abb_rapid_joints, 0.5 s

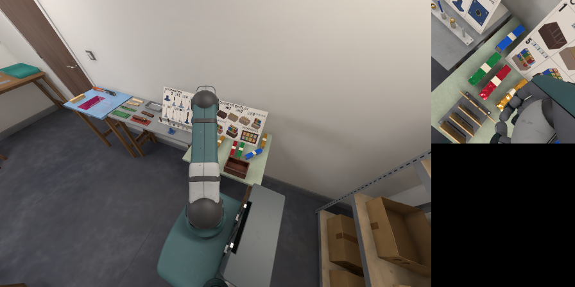R joints 63 55 68 58 25, 352 -516 270, -3 61 -80, 3 -80 -61, 0, tips 18 38 106, 19 57 108, 6 44 74. Torso joints 818. Base. Head -64 50. Camera -26 103 965, 28 -58 -77, -90 -44 0
MoveAbsJ [63.2,55.1,67.7,57.5,24.6], vmax, fine, tool0;
g_MoveTo 0.0;
Set_thumb [17.9,37.8,106.0];
Set_index [18.9,56.7,107.8];
Set_middle [6.3,43.5,74.1];
Set_torso [817.7];
Set_base [0.0,0.0,0.0];
Set_head [-64.0,50.1];

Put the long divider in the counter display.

MoveAbsJ [63.1,54.5,68.0,57.8,24.7], vmax, fine, tool0;
Set_thumb [17.8,37.6,106.2];
Set_index [18.8,56.9,108.0];
Set_middle [6.3,43.5,74.2];
Set_torso [767.2];
Set_base [-0.1,0.0,0.0];
